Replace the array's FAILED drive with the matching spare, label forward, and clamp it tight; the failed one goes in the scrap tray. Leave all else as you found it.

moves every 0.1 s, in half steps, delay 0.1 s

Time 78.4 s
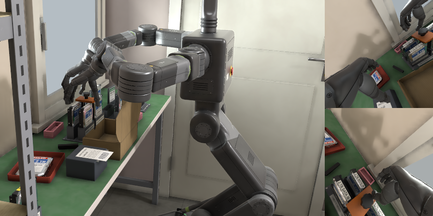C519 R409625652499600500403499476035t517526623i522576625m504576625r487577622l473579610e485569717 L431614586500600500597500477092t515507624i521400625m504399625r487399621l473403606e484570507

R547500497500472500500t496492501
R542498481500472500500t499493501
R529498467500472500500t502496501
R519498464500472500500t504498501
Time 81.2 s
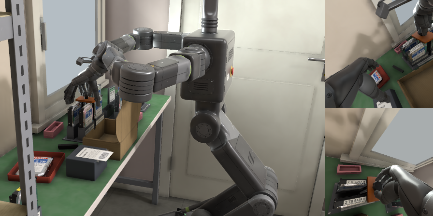C519 R421626649500600499436500577024t511529623i524568625m504568625r487563622l472565609e480570700 L432614586500600500597500477092t515507624i521400625m504399625r487399621l473403606e484570507

R496498506500606500500t511538481
R496498506500598500500t511537482i496477492
R498496507501580502500t512536483i496478492m501488496e504494406
R498496507501546502500
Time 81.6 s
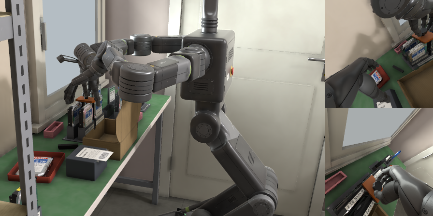C519 R420626649500600500501500600024t512529623i522569625m503568625r487563622l472565609e478574679 L432614586500600500597500477092t515507624i521400625m504399625r487399621l473403606e484570507

Rt510535484
hold
R498496507500502500500
hold
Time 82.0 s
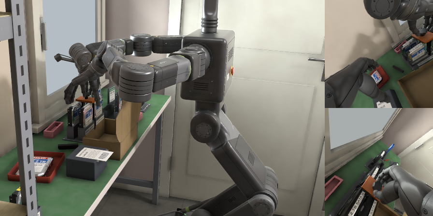C519 R420626650500600500514500599024t514529624i520569625m503567625r487563622l472565609e479573673 L432614586500600500597500477092t515507624i521400625m504399625r487399621l473403606e484570507

hold
Rt508531488i500480494m501491497
Rt503514496i500491498m501496499
Rt500499500i499500500m500501500
R497498505i499501500r500501500l500501500
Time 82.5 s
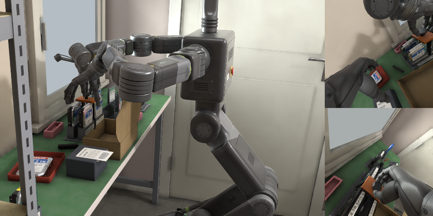C519 R420626650500600500515500599026t514528624i521570625m503568625r487563622l472565609e479573672 L432614586500600500597500477092t515507624i521400625m504399625r487399621l473403606e484570507

Rt500499500i499502500m500502500r500503500l500503500
Rt501500500i500503500m500502500r500504500l500504500
Rt501497500i500505500m500504500r500506500l500506500
Rt502490500i500508500m501509500r500512500l500511500
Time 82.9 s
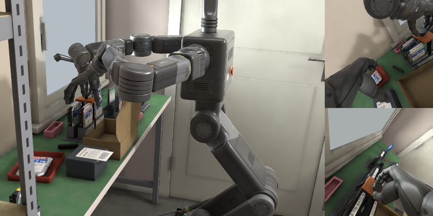C519 R420626650500600500515500599032t513525624i520572626m503571625r487567622l472568609e479573672 L431614586500600500597500477092t515507624i521400625m504399625r487399621l473403606e484570507

Rt502489500i501505500m501507500r500510500
Rt501494500i501501500m501502500
Rt500499500i500498500
Rt500502500i500498500
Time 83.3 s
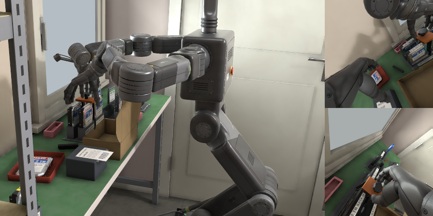C519 R420626650500600500515500599047t515515624i521578626m504577625r487577622l472578609e479573672 L431614586500600500597500477092t515507624i521400625m504399625r487399621l473403606e484570507

hold
Rr500499499
R503498501500498500500
R504498501500472500500
R504498501500440500500
R505496503500416500500
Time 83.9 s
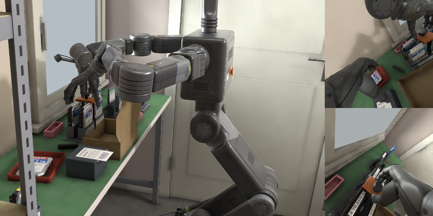C519 R420626650500600500502500600044t515517624i521576626m504576625r487576621l472578609e479573674 L431614586500600500597500477092t515507624i521400625m504399625r487399621l473403606e484570507

R505496503500404500500
R506496500500396500500
R508500499500394500500e512492599
R508498499500392500500e519508601
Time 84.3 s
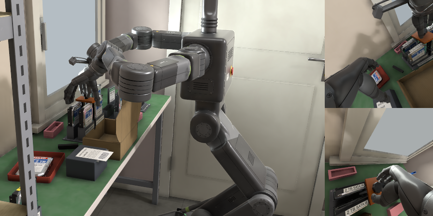C519 R420626650500600501439499579044t515517624i521576626m504576625r487576621l472578609e479569694 L431614586500600500597500477092t515507624i521400625m504399625r487399621l473403606e484570507

R507498502499392498500e525514599
R505496503497392499500
R506498504498394501500
R503498503498396501500
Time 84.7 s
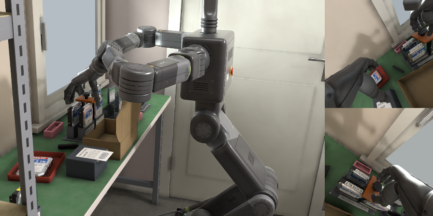C519 R421626650500600500401500515044t515517624i521576626m504576625r487576621l472578609e484570714 L431614586500600500597500477092t515507624i521400625m504399625r487399621l473403606e484570507

R503498503500400500500
R501498504498410501500e520474535
R501496504498442501500
hold
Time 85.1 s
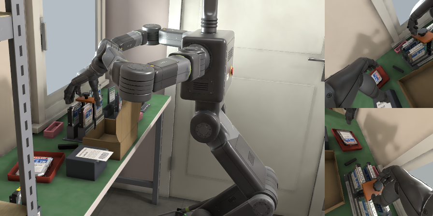C519 R422626650500600500413500451044t515517624i521576626m504576625r487576621l472578609e490569725 L431614586500600500597500477092t515507624i521400625m504399625r487399621l473403606e484570507

R502498499
hold
hold
Rt500505500i500494500m500494500r500495500l500494500
Rt500511500i500488500m500488500r500489500l500488500
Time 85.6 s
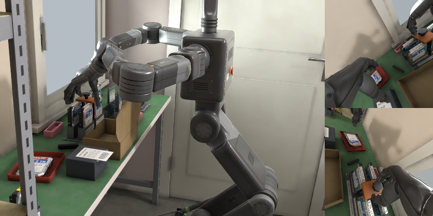C519 R421626650500600500415500447044t515517624i521576626m504576625r487576621l472578609e490567726 L431614586500600500597500477092t515507624i521400625m504399625r487399621l473403606e484570507

R502498499t500511500i500487500m500488500r500489500l500488500
Rt500510500i500499499m500498499r500494500l500495500
Rt501510497i500492497m500497498r500497500l500498500
R505500503500506500500t503529488i499483494m500493496
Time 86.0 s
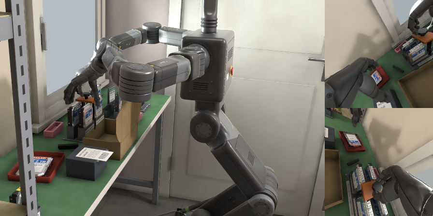C519 R421625650500600500415500448028t515526625i521570626m504568626r487565621l472567609e490567725 L431614586500600500597500477092t515507624i521400625m504399625r487399621l473403606e484570507

R504500501500536500500t506543477i499472490m501486494e496520493
R502498499500570500500t506543477i499471489m501486494e485536475
R501498497500594500500t507543477i498469488m501483494r500497500l500497500
R499498496500610500500t509543477m500482494
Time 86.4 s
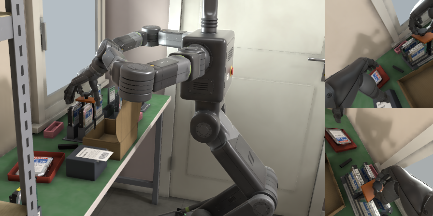C519 R422626650500600500403500477024t512530623i525568625m504569625r487564621l472566609e489570724 L431614586500600500597500477092t515507624i521400625m504399625r487399621l473403606e484570507

R497498497500616500500
R497496497500620500500t515540479i491476491
R497496497501596502500t518536483i490479492m501486495
R497496499503552501500t519532486i492480492m502488495
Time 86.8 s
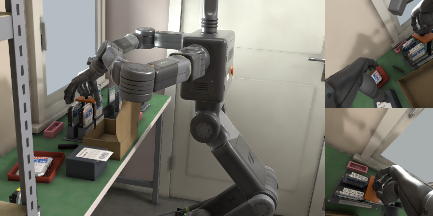C519 R421626650500600499415500553021t506530622i526566625m502567625r487561621l472563609e482571709 L432614586500600500597500477092t515507624i521400625m504399625r487399621l473403606e484570507

R499496503t519529488i495480493m503490496
Rt519526490i495481494
Rt518525491i495482494
Rt517524491i496482494m502492497
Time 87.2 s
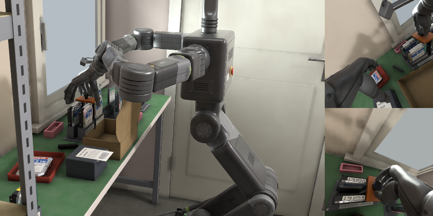C519 R421626650500600500422500563024t510528623i523568626m502567625r487561621l472563609e481571703 L432614586500600500597500477092t515507624i521400625m504399625r487399621l473403606e484570507

R497498499500518500500t516524491i497482494
R496498499498554501500t515526490i497480493
R493496498498586501500t514530488i497478493m502492497
R493496498500600500500t514532487i497477492m502491497
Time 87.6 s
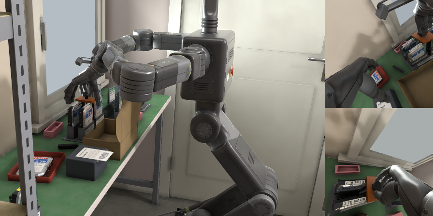C519 R421626650500600499438500579025t515528624i522568626m502566625r487561621l472563609e480572699 L432614586500600500597500477092t515507624i521400625m504399625r487399621l473403606e484570507

R496498501502598499500t508532487m502489496
R499498504500594500500t507532486e501498396
R500496506500582500500m503486494
R502496506500552500500
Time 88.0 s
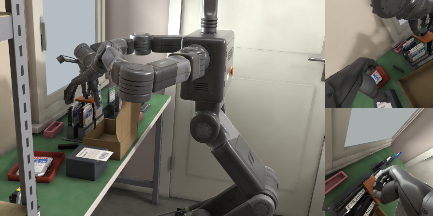C519 R420626649500600500499500600024t515529623i522567626m502569626r487561621l472563609e478573679 L431614586500600500597500477092t515507624i521400625m504399625r487399621l473403606e484570507

hold
Rt513533486i497479492m502483494
Rt513534485i497478492
Rt506529487
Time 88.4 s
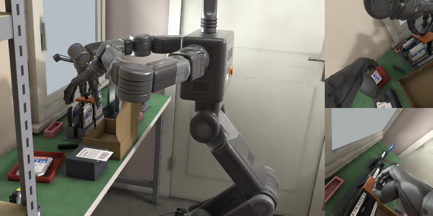C519 R419626650500600500514500599018t524533622i521564625m502568626r487561621l472563609e479573672 L431614586500600500597500477092t515507624i521400625m504399625r487399621l473403606e484570507

Rt497512496i499492498m502493498
Rt492481507i501507501m499505501
Rt493478508i501508502r500501500l500501500
Rt492478507i501508501m499507501r500502500l500502500
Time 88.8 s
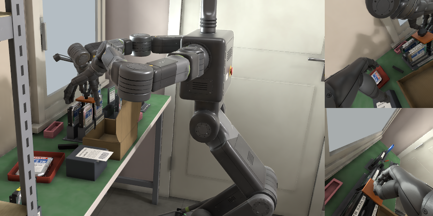C519 R419626652500600501515499599000t528550616i520561624m503566625r487561621l472563609e479573673 L431614587500600500597500477092t515507624i521400625m504399625r487399621l473403606e484570507

R509496484497498499500t492478507i501505500m500505500r500503500l500503500
Rt492477507i501504500m500505500r500504500l500504500
Rt488464508i501509501m501508500r500512500l500513500
Rt484457508i500508501m501505500r500512500l500513500
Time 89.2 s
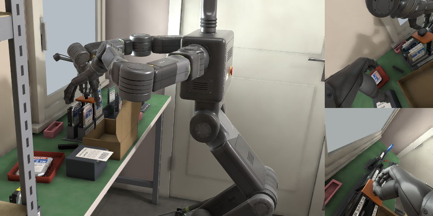C519 R419626652500600501517499599009t528547616i522569625m502574626r487565621l472567609e479573672 L431614587500600500597500477092t515507624i521400625m504399625r487399621l473403606e484570507

Rt482453506m501501499r500509500
Rt484473500
Rt499503500m501499500
Rt504514501
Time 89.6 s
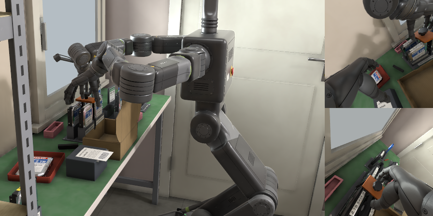C519 R420625649500600500515500599060t510501623i522576626m503577625r487576621l472579609e479573671 L432614585500600500597500478092t515507624i521400625m504399625r487399621l473403606e485570506

Rt505514501
hold
hold
hold
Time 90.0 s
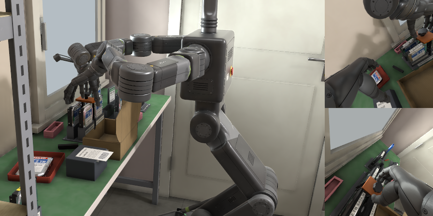C519 R420626650500600500515500599045t514516625i522576626m504577626r487576621l472579609e479573672 L431614586500600500597500477092t515507624i521400625m504399625r487399621l473403606e484570507

hold
R503498503
hold
hold
R504498501500478500500
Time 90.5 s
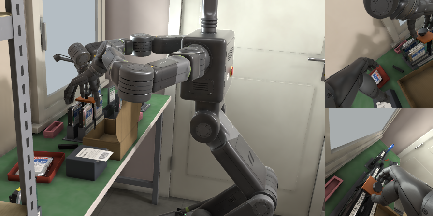C519 R420626650500600500515500599044t515517625i522576626m504577626r487576621l472579609e479573672 L431614586500600500597500477092t515507624i521400625m504399625r487399621l473403606e484570507

R504498501500446500500
R505498503500422500500
R505498503498406501500
R504496501498398501500
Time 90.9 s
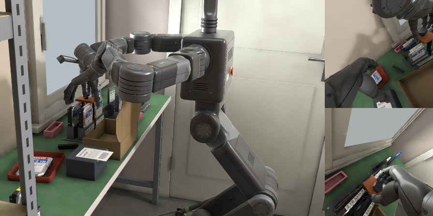C519 R420626650500600500483500599044t515517625i522576626m504576626r487576621l472579609e478571682 L431614586500600500597500477092t515507624i521400625m504399625r487399621l473403606e484570507

R506498500500392500500e514488603
R508498499500392500500e519506601
R509498501500392500500e526512603
R507498502498394501500
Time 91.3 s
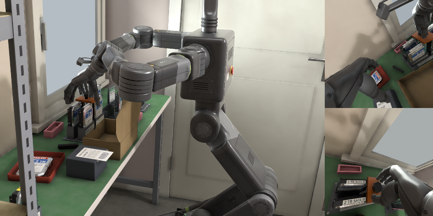C519 R421626650500600500421500561044t515517625i522576626m504576626r487576621l472579609e481569703 L431614586500600500597500477092t515507624i521400625m504399625r487399621l473403606e484570507

R505498503498394501500
R503498503500394500500
R503498503500398500500
R503496503498406501500e519478536
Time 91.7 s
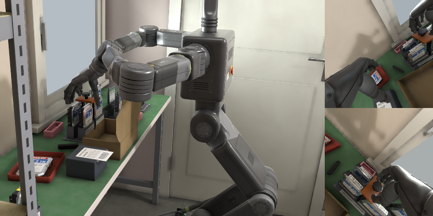C519 R421626650500600501400500491044t515517625i522576626m504576626r487576621l472579609e487570720 L431614586500600500597500477092t515507624i521400625m504399625r487399621l473403606e484570507

R501496504498436501500
R499494503498472501500e504482507
hold
hold
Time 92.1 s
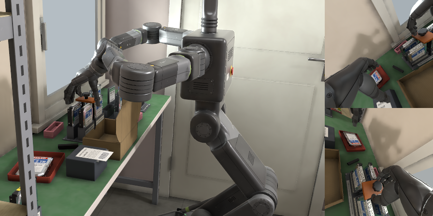C519 R422626650500600500415500447044t515517625i522576626m504576626r487576621l472579609e490567725 L431614586500600500597500477092t515507624i521400625m504399625r487399621l473403606e484570507

hold
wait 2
R501500502
R503500501
hold
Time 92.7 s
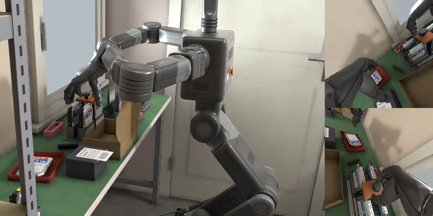C519 R421626650500600500415500447044t515517625i522576626m504576626r487576621l472579609e490566725 L431614586500600500597500477092t515507624i521400625m504399625r487399621l473403606e484570507

hold
hold
Rt500504500i499494500m500495500r500496500l501495500
Rt500510500i499489500m500489500r500490500l501489500
Rt500512500i500487500m500488500r500488500l500488500
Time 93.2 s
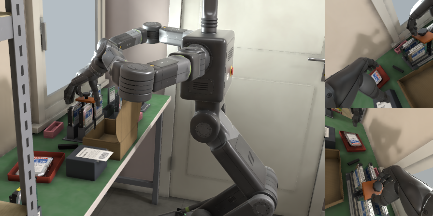C519 R421626650500600500415500447039t515519625i521573626m504574626r487574621l472576609e490566725 L431614586500600500597500477092t515507624i521400625m504399625r487399621l473403606e484570507

Rt500511500i500498500m500494500r500490500l500495500
Rt501507498i500492498m500498499r500495500l500495500
R505498503500506500500t503527490i499483494m500493496l500497500
R503498501500536500500t505541480i499473490m500487494e496524493
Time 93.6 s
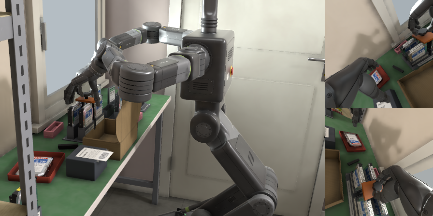C519 R421626650500600500415500448028t515526625i521569626m504569626r487563621l472566609e490566725 L431614586500600500597500477092t515507624i521400625m504399625r487399621l473403606e484570507

R502498499500570500500t506541479i499472489m501486494e489540480
R500498500500596500500t508542477i498471488m501485494
R498496501500610500500t508538481i497474490
R495496504502618499500t511536482i497476490
